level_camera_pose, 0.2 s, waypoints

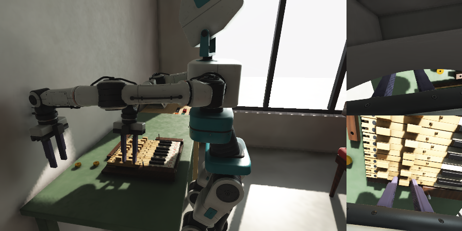R -197 462 712, -4 98 -20, 99 1 -17, 36. L -462 422 645, 0 100 0, 18 0 98, 44. Base. Camera 525, 0 34 94, 100 1 0
R451615428496598480599501483036 L385605411500600500518500598044 B500500500

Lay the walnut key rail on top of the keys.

R450612429496598480599501483040 L385606422
